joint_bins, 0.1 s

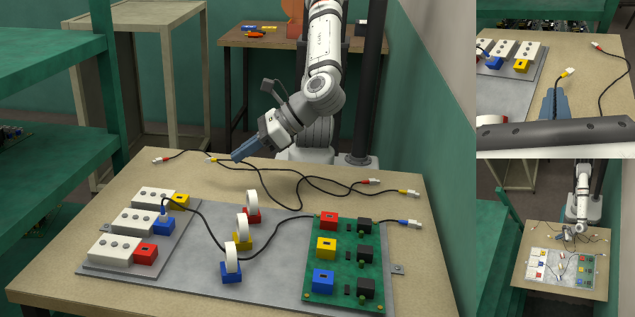R joints -6 2 119 -60 65 -68, 490 -133 85, 20 -77 -61, -97 -24 0, 3. Torso joints 194. Base. Camera 1337 72 519, -87 -21 -45, -23 97 0

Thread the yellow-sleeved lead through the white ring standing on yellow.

118 131 123 127 133 129 0 128 128 128 128
